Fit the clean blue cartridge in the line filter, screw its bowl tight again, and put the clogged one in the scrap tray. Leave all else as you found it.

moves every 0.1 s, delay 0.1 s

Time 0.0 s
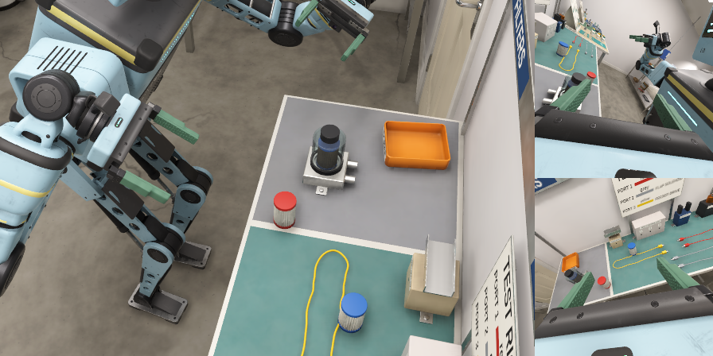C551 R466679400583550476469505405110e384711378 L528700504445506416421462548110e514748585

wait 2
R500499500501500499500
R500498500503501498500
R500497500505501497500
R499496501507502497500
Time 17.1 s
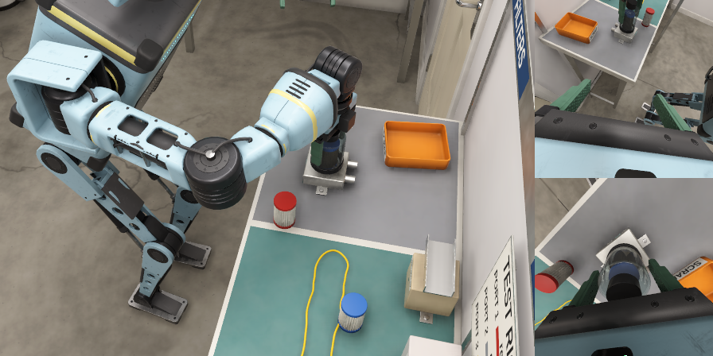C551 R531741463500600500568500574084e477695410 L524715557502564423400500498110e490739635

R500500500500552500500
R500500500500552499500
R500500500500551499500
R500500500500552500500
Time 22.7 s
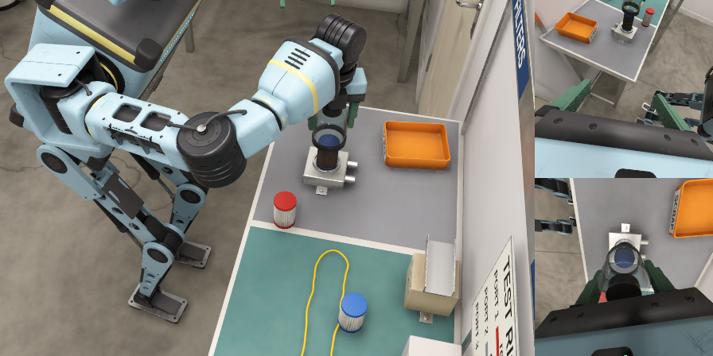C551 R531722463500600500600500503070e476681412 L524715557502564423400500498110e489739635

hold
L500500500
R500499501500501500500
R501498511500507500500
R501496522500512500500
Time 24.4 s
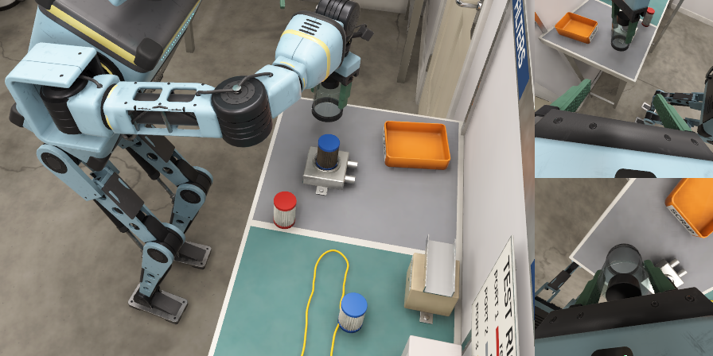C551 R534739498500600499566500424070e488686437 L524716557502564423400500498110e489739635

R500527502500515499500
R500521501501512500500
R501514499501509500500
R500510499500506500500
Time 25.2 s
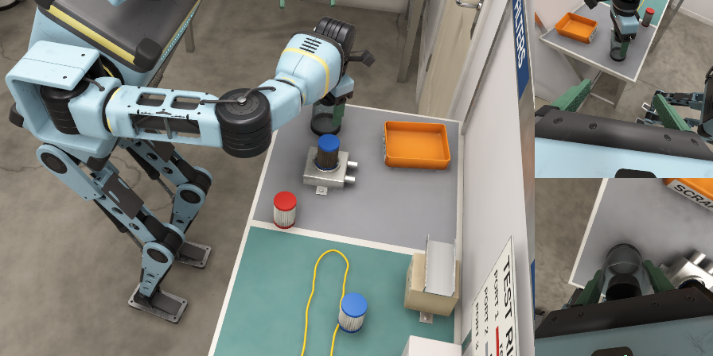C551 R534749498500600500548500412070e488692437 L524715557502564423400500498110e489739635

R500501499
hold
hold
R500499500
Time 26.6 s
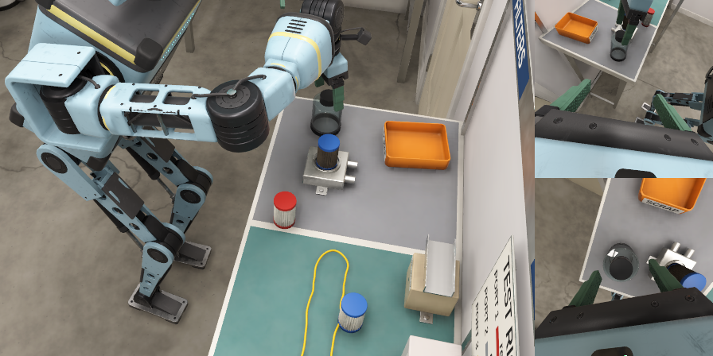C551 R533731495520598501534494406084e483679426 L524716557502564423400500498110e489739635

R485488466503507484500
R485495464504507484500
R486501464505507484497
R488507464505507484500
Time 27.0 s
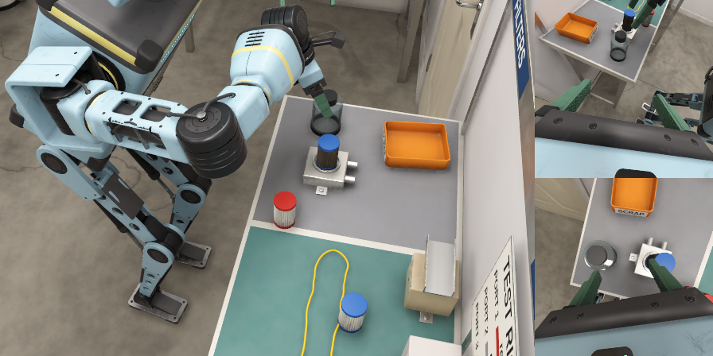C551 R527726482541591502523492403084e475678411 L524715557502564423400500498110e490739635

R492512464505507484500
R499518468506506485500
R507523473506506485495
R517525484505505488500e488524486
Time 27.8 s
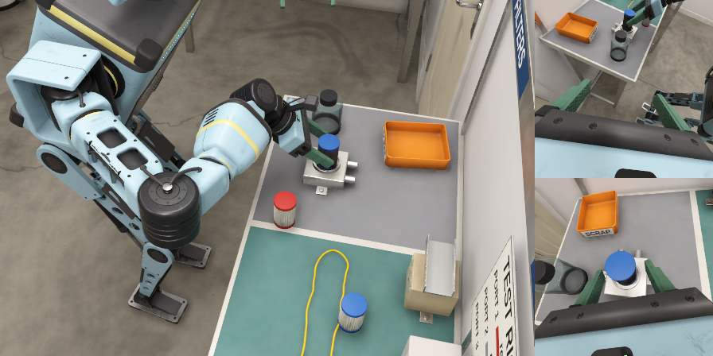C551 R532742463572570504505500400071e460695392 L524716557502564423400500498110e489739635

R508508500
R504502500
R501501501
hold
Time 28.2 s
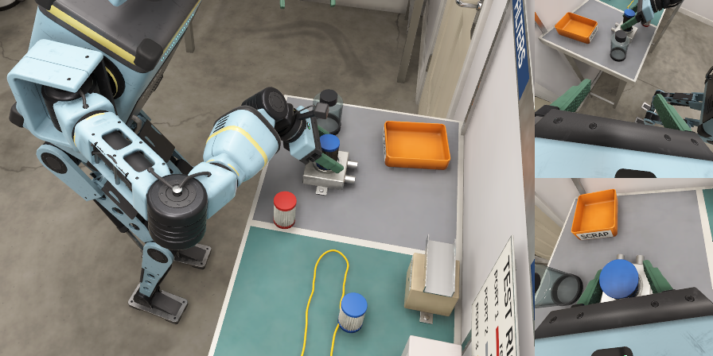C551 R537746463572569504506500400066e462698393 L524716557502564423400500498110e489739635

R500500500500500500495
hold
R500500500500500500495
R500500500500500500495
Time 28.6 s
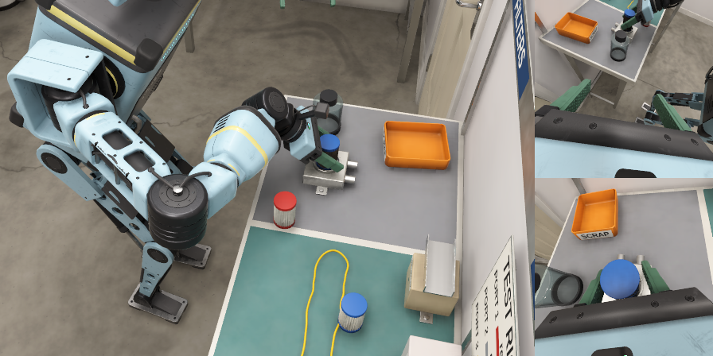C551 R537746463572569504506500400060e462699393 L524716557502564423400500498110e489739635

hold
R500500500500500500495
hold
R500500500500500500495
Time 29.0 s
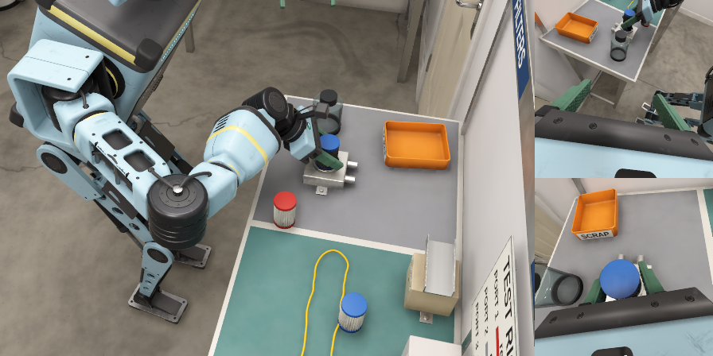C551 R537746463572569504506500400051e462699393 L524716557502564423400500498110e489739635

hold
R500500499500501500495
hold
hold
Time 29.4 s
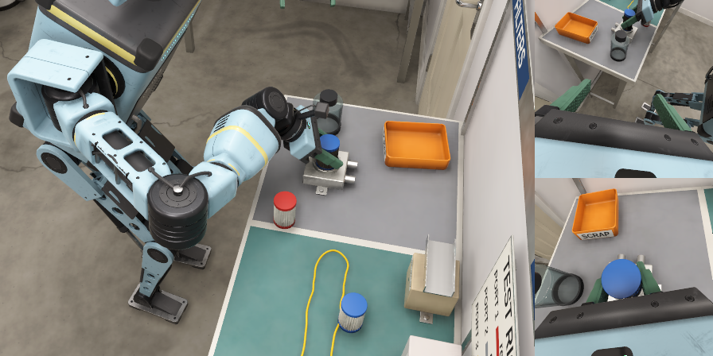C551 R537746463572569504505500400045e462699393 L524716557502564423400500498110e489739635

hold
R500500499500500500495
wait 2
R500488499
R500475500e500482500
R504462502499499500500e502473503
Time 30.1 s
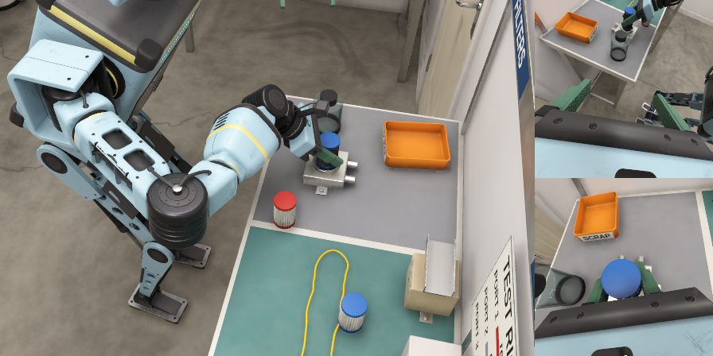C551 R537742463572569504505501400045e462698393 L524716557502564423400500498110e489739635

R511457504
R527464509500498501500
R541477514
R549489517500498500500e526495529
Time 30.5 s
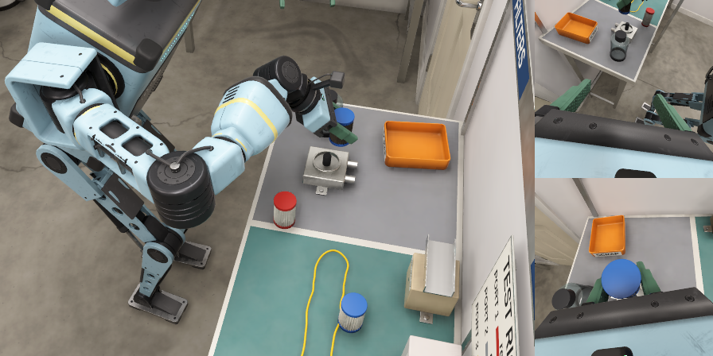C551 R545727465572570505507500400045e464688396 L524715557502564423400500498110e489739635

R552497518500498499500e525499530
R551504517500498499500e525504533
R550509516500498499500e524508535
R548515515e522511536
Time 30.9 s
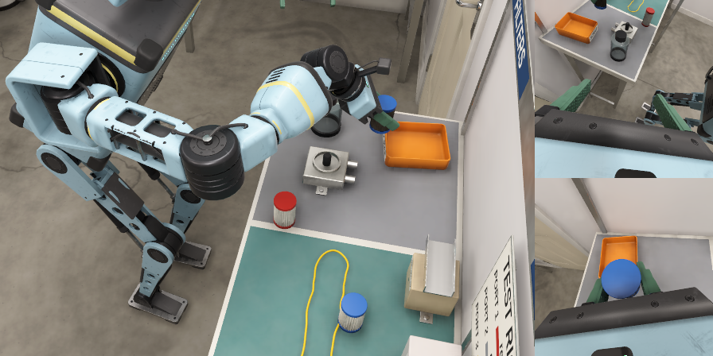C551 R567727473571570507510500401045e476687410 L524715557502564424400500498110e490739635

R544521514500498499500
R533524511
R522524507
R511518503500499499500
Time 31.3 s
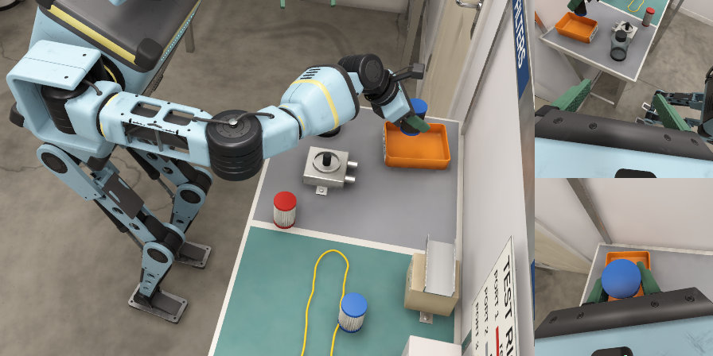C551 R585737478571569509512500401045e485695426 L524716557502564424400500498110e489739635

R504511501
R501506500
hold
hold
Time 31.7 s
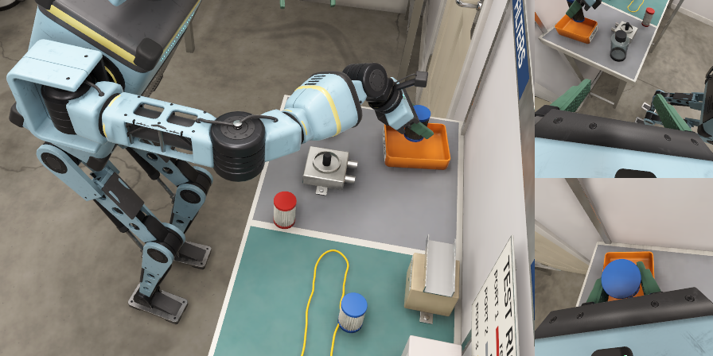C551 R586740478572569509513500401045e486697427 L524715557502564423400500498110e489739635

hold
R500510500
R501520501
R502524501
R501522501
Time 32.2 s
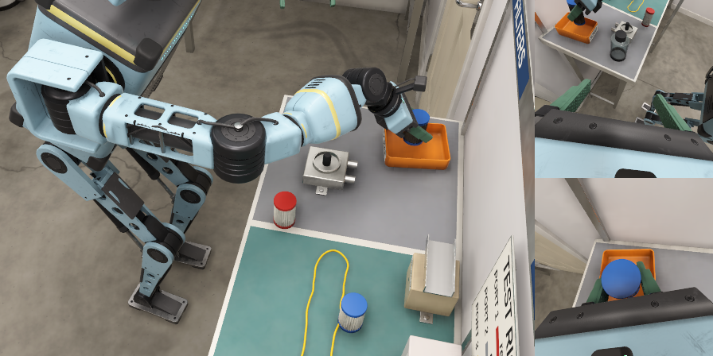C551 R586746479572569509513500401045e486700428 L524716557502564423400500498110e489739635

R501518500
R500512500
R500505500
hold
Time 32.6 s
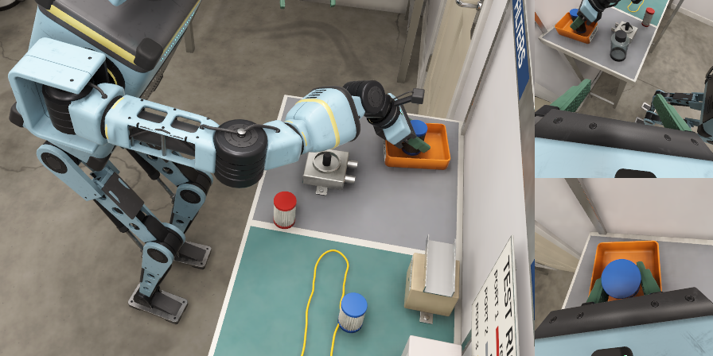C551 R587752479572569509513500401045e486704429 L524716557502564423400500498110e489739635

hold
hold
R500500500500500500519
hold
hold
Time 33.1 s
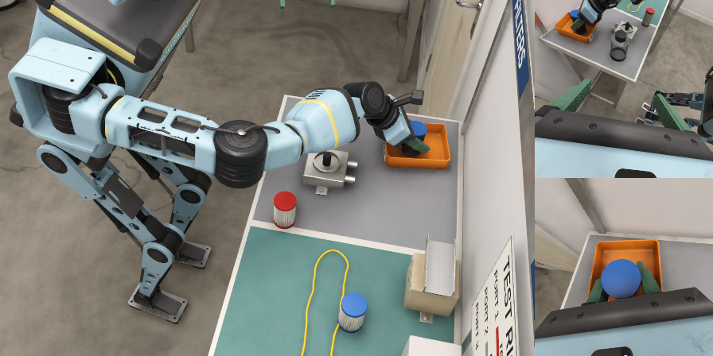C551 R587753479572569509513500401050e486704429 L524716557502564423400500498110e489739635

hold
hold
hold
R495490499
R488479498
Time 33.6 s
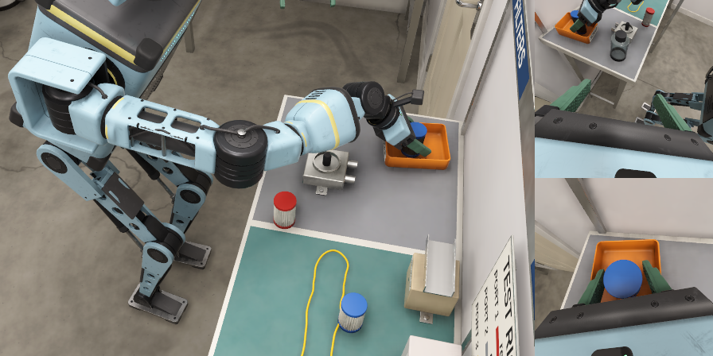C551 R586751479572569509513500401064e486703428 L524716557502564423400500498110e489739635

R481468494e493479479
R476464489500500500507e489476473
R473470477e483480466
R470478465500500501510
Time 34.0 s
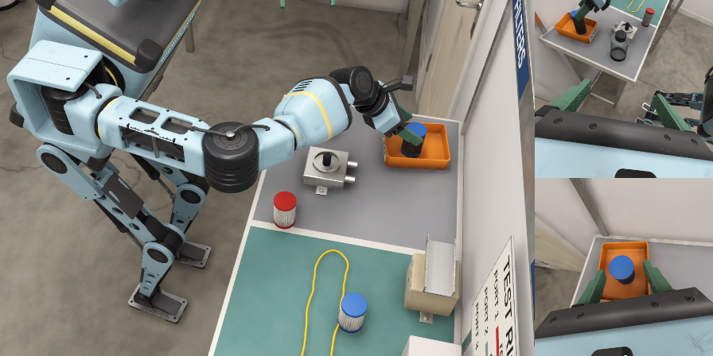C551 R576737473572569509513500401071e480694416 L524715557502564423400500498110e489739635

R470486458501501501500
R471492455501503501505
R472494453500507502500e470493465
R472495452500510502504
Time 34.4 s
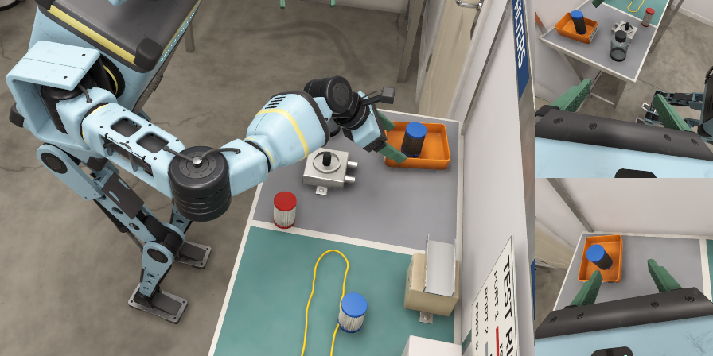C551 R565733457572569507509501400081e471692403 L524716557502564423400500498110e489739635

R473497452500511502500
R474499450500512502504
R475499450500512502500e470498477
R474500451500512502500e468497478
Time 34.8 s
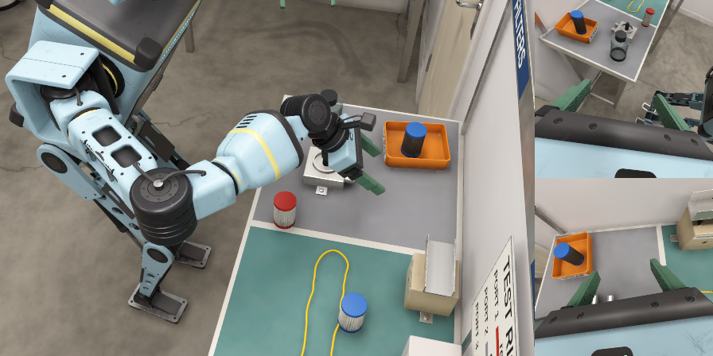C551 R553731436570571495492501400089e458691390 L524716557502564423400500498110e489739635

R475501450500512501500e467499480
R476501450500512501500e467501482
R477504450500512501500e468504484
R477505450500512500500e468505486
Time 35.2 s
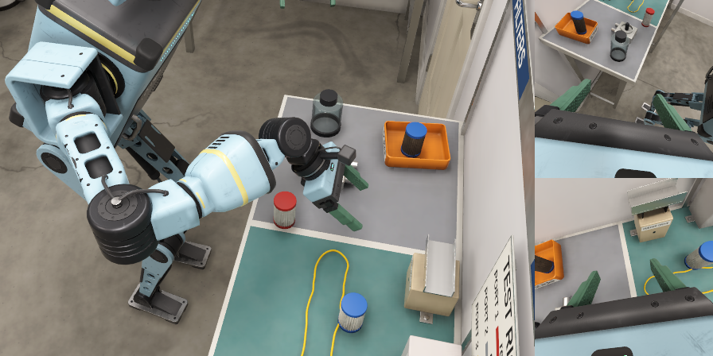C551 R540732412567572481473500404089e440691380 L524716557502564423400500498110e489739635

R478505449500512500500e468503488
R480505449500512500500
R483509450500512500500
R487511453499511499500
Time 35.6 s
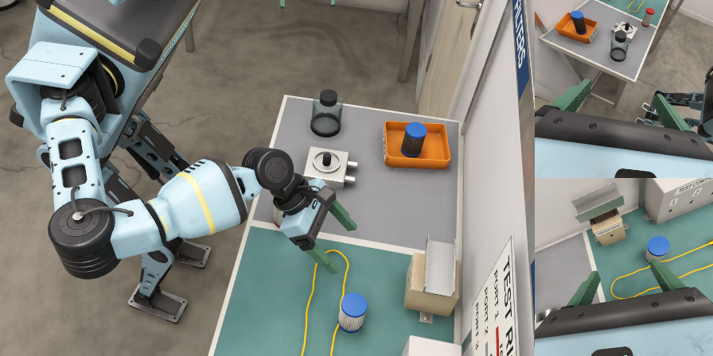C551 R531735390562572470456500410089e427693376 L524716557502564423400500498110e489739635

R493512461499509499500
R498512470499507499500
R502509483500505499500
R503507492500503500500
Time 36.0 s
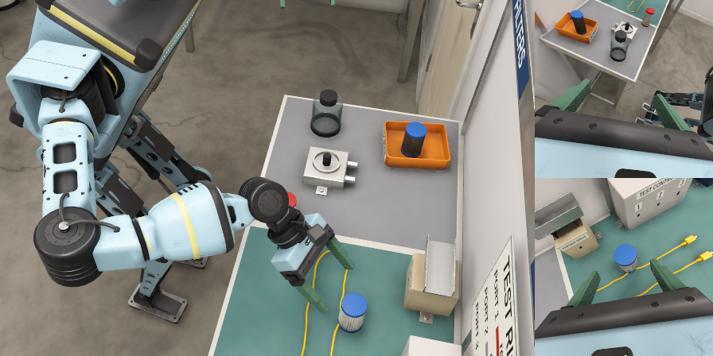C551 R529739377560571462446500416089e423696375 L524716557502564423400500498110e489739635

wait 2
R500500500
hold
R501501500
R505507497
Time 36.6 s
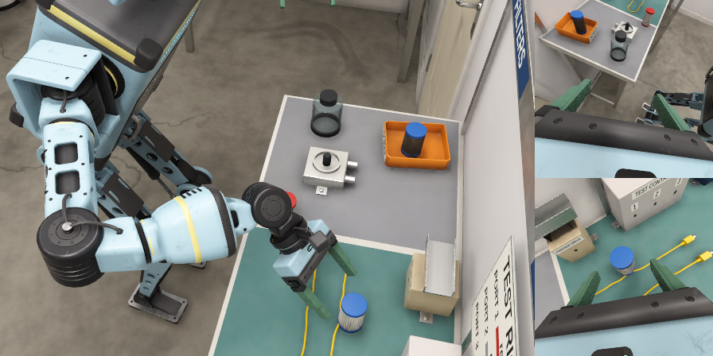C551 R530740376559571462445500416089e424696375 L524715557502564423400500498110e489739635

R511513494500500500495e509501502
R515518492e513501503
R516518491500500499495
R516518491
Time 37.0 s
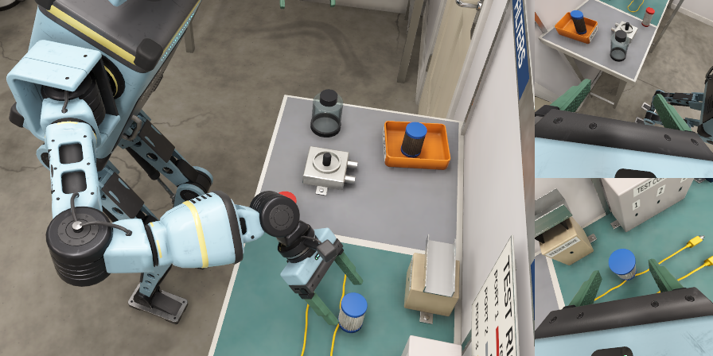C551 R534745374559571462446500416084e428697376 L524716557502564423400500498110e489739635

R514516491500500500495
R510512493
R507509496500500500495
hold
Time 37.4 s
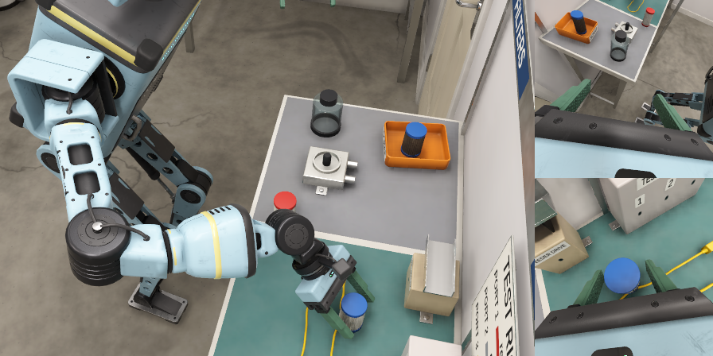C551 R540753370559571462446500416068e433700377 L524716557502564423400500498110e489739635

hold
R500499500500500500495
hold
R500500500500500500495
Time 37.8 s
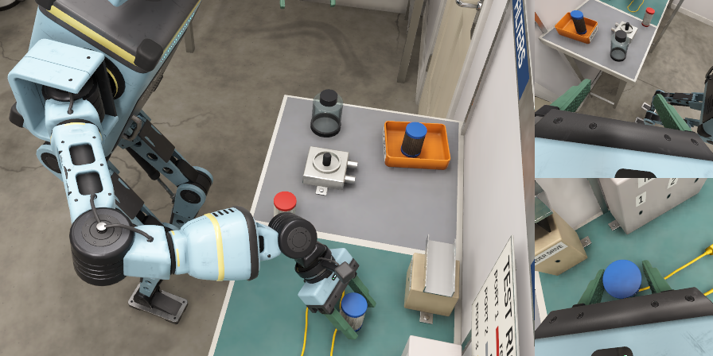C551 R540753369559571462445500416063e434700377 L524715557502564423400500498110e489739635

hold
R500500500500500500495
hold
R500500500500500500495
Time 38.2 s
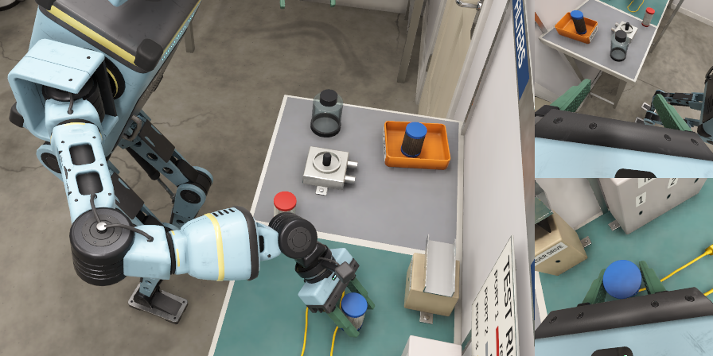C551 R540753369559571462445500416053e434700377 L524716557502564423400500498110e489739635

hold
R500500500500500500495
hold
R500500500500500500495
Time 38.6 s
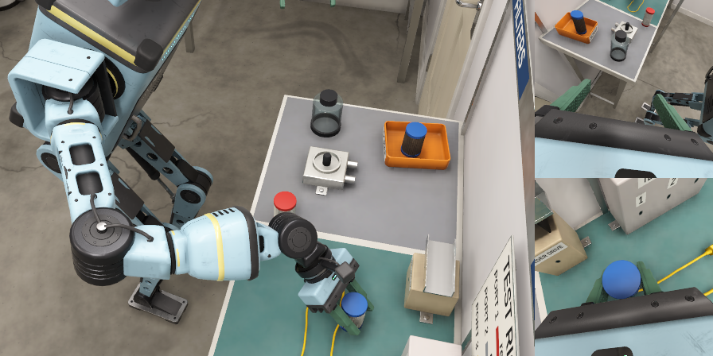C551 R540753369559571462445500416046e434700377 L524716557502564423400500498110e489739635

hold
hold
hold
R500490500
R500478503500499500500
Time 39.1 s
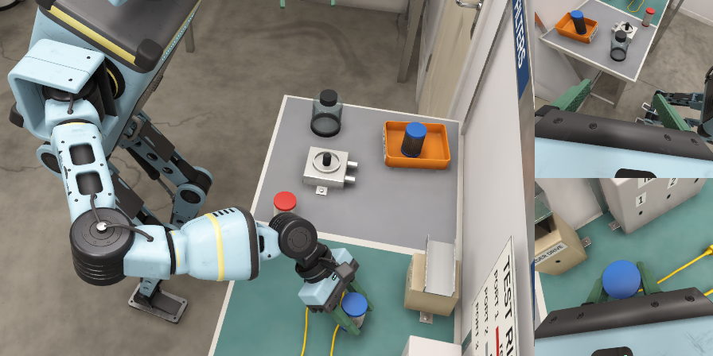C551 R540752369559571462446500416046e433699377 L524716557502564423400500498110e489739635

R499471517500496500500
R498471532500492500500
R497475542500491500500e500489500
R497481548500491500500e502488501
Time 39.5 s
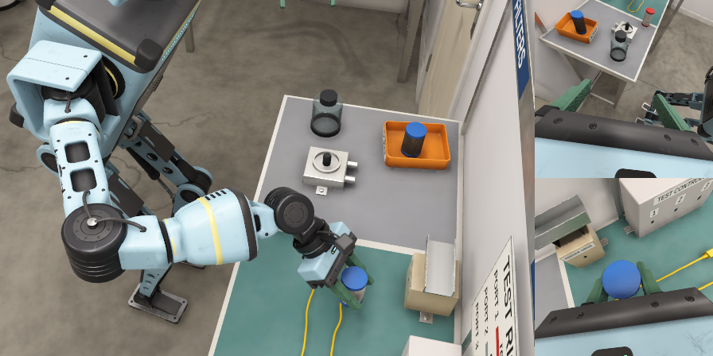C551 R540741379562571466452500412046e432696377 L524716557502564423400500498110e489739635

R498485551500490500500
R498486552500490500500
R497490552500490501500
R497490553500490500500
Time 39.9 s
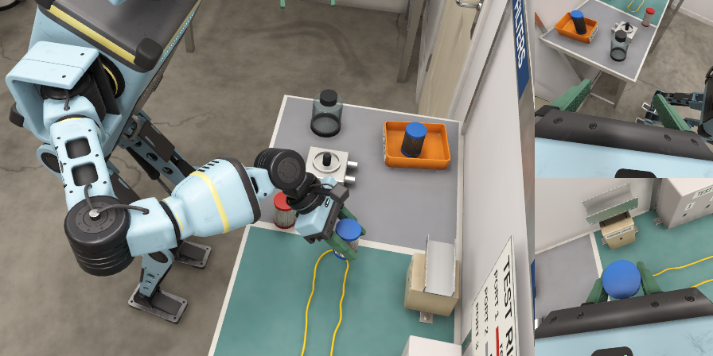C551 R539734404567571477467500405046e436692378 L524716557502564423400500498110e489739635

R497492553500490500500e516493507
R497494553500490500500
R497494552500490500500
R497496553500490501500
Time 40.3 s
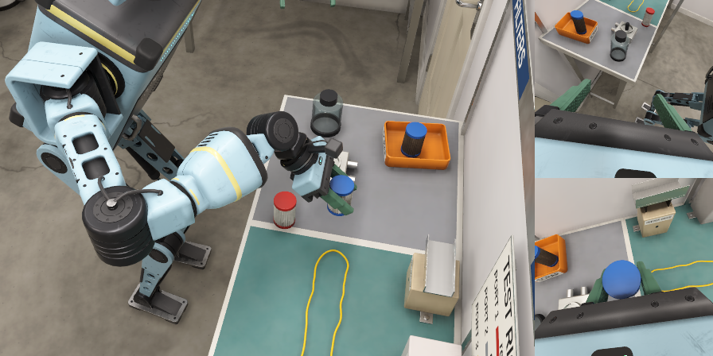C551 R538731424570570486480500402046e442691381 L524715557502564423400500498110e489739635

R497498553499490501500e525495514
R497500553500491500500e526495516
R496503552500491500500e526496518
R497505548500491500500
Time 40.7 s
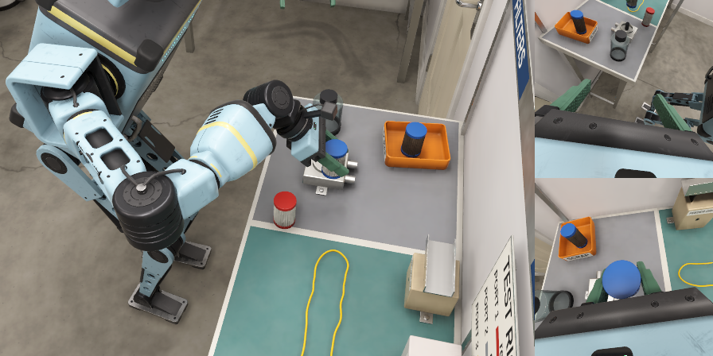C551 R537730450571571497496500400046e455689389 L524715557502564423400500498110e490739635

R498509538500492500500
R498513527500494500500
R499511515500496500500
R500507506
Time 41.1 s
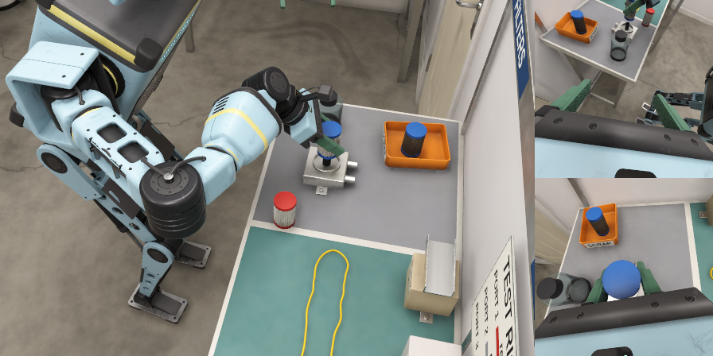C551 R536734463571571503505500400046e461690393 L524716557502564423400500498110e489739635

R500504501501499500500
hold
hold
hold
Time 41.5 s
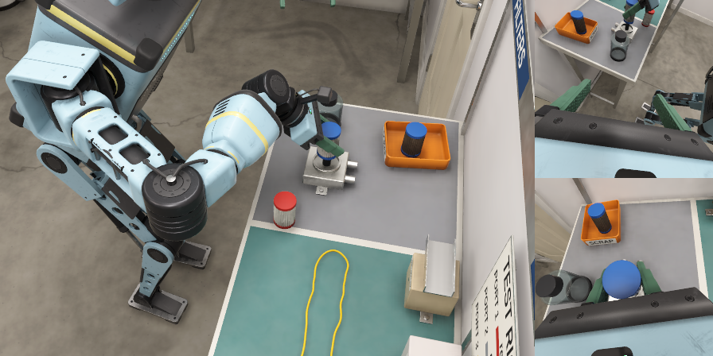C551 R536736463571571505506501400046e462692393 L524715557502564423400500498110e489739635

R500504500
R501508500
R501509500
R500507500
R500504500
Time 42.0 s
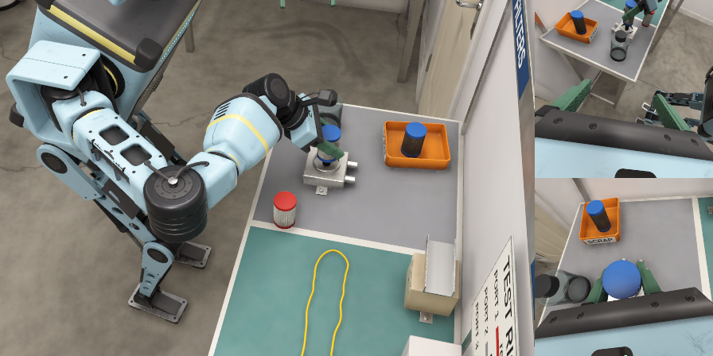C551 R537739463571571505506501400046e462694393 L524716557502564423400500498110e489739635

hold
R500500500499500500500
hold
hold
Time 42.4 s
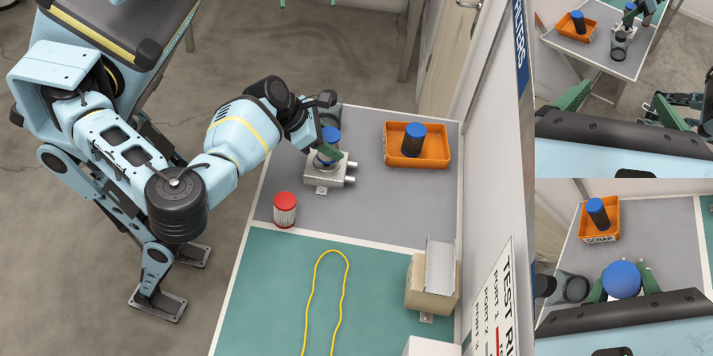C551 R537739463571571504506500400046e462694394 L524716557502564423400500498110e489739635

R500507500e501500501
R500514500
R500515500
R500512500
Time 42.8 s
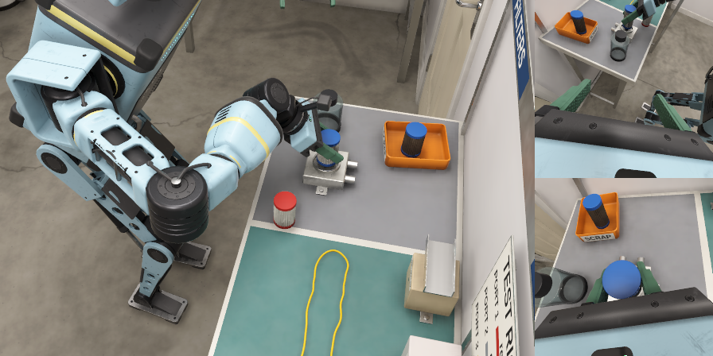C551 R537742463571571504506500400046e462695394 L524716557502564423400500498110e489739635

R500507500
hold
hold
R500501500500500500519
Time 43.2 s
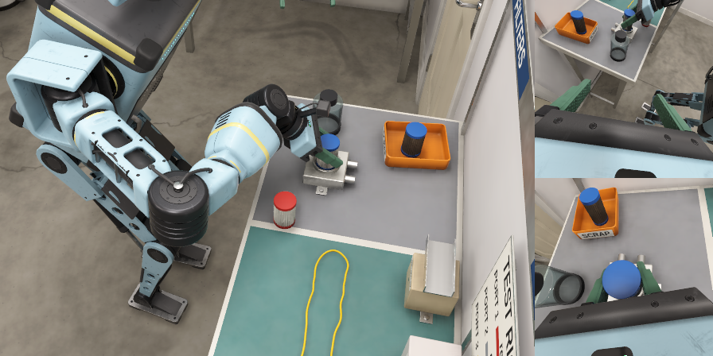C551 R537745463571570504506500400046e462697394 L524715557502564423400500498110e489739635

R500500500
hold
hold
hold
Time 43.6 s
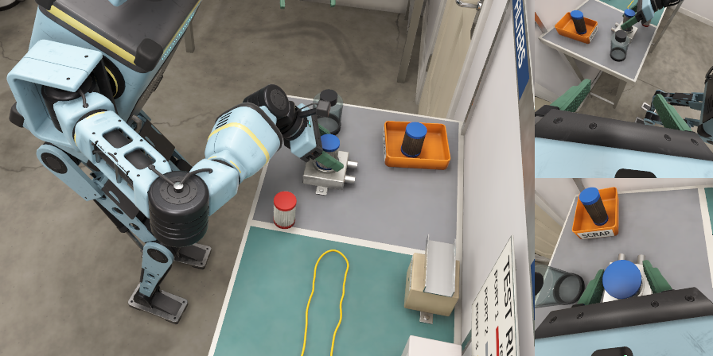C551 R537745463571570504506500400065e462697394 L524716557502564423400500498110e489739635

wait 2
R494491500500500501500
R488481499499499502503
R483474499497497507500e495475497
R480471501495495512512e498466502
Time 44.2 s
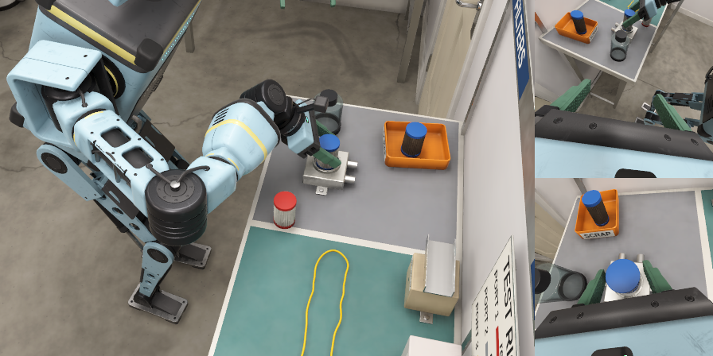C551 R534741463570571504507500400068e461695393 L524716557502564423400500498110e489739635

R483468508494494514500
R488469515493493514511
R494472523493493515500
R499477528494492515505
